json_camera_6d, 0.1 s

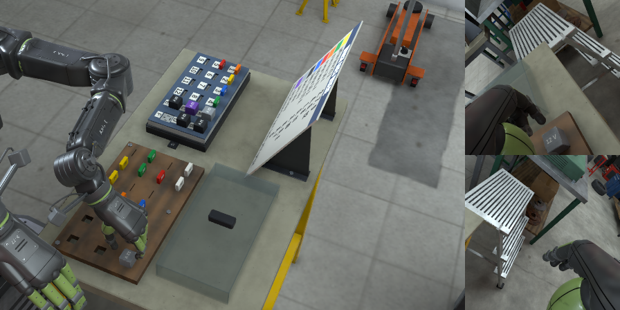R -287 205 950, -7 67 74, 89 37 -25, 96, tips 15 -12 123, 21 106 124, 4 106 125, -13 107 122, -28 104 102. L -222 198 1282, -7 67 74, -92 -33 21, 25, tips 15 -19 124, 15 -74 125, 6 -44 74, -10 -41 66, -22 -40 59. Camera 1138, 7 -67 -73
{"right": {"position": [-0.287, 0.205, 0.950], "rotation": [0.445, -0.638, 0.629, 0.893, 0.373, -0.253], "gripper": 0.096, "thumb": [0.015, -0.012, 0.123], "index": [0.021, 0.106, 0.124], "middle": [0.004, 0.106, 0.125], "ring": [-0.013, 0.107, 0.122], "little": [-0.028, 0.104, 0.102]}, "left": {"position": [-0.222, 0.198, 1.282], "rotation": [-0.382, 0.665, -0.642, -0.922, -0.327, 0.209], "gripper": 0.025, "thumb": [0.015, -0.019, 0.124], "index": [0.015, -0.074, 0.125], "middle": [0.006, -0.044, 0.074], "ring": [-0.010, -0.041, 0.066], "little": [-0.022, -0.040, 0.059]}}

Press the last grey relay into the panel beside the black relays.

{"right": {"position": [-0.286, 0.204, 0.950], "rotation": [0.445, -0.638, 0.629, 0.893, 0.373, -0.253], "gripper": 0.096, "thumb": [0.015, -0.012, 0.123], "index": [0.021, 0.106, 0.124], "middle": [0.004, 0.106, 0.125], "ring": [-0.013, 0.107, 0.122], "little": [-0.028, 0.104, 0.102]}, "left": {"position": [-0.222, 0.198, 1.283], "rotation": [-0.382, 0.665, -0.642, -0.921, -0.328, 0.209], "gripper": 0.025, "thumb": [0.014, -0.019, 0.125], "index": [0.015, -0.075, 0.124], "middle": [0.007, -0.044, 0.074], "ring": [-0.010, -0.040, 0.065], "little": [-0.021, -0.040, 0.059]}}
